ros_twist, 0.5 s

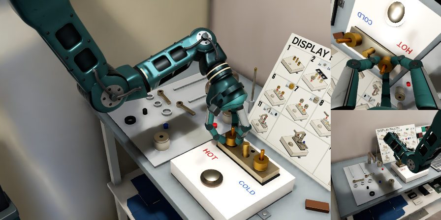R 445 -178 88, -2 -24 -97, 10 96 -24, 29, tips 0 -24 152, 19 11 152, -20 11 152. Base. Camera -131 -602 693, 52 61 -59, 74 -67 -4

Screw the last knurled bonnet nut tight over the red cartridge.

twist: {linear: {x: 0.000, y: 0.001, z: 0.002}, angular: {x: -0.01, y: 0.00, z: -0.79}}
gripper: {position: 0.015}
thumb: {thumb_x: 0.000, thumb_y: 0.000, thumb_z: 0.000}
index: {index_x: 0.000, index_y: 0.000, index_z: 0.000}
middle: {middle_x: 0.000, middle_y: 0.000, middle_z: 0.000}
cmd_vel: {linear: {x: 0.000, y: 0.000}, angular: {z: 0.000}}
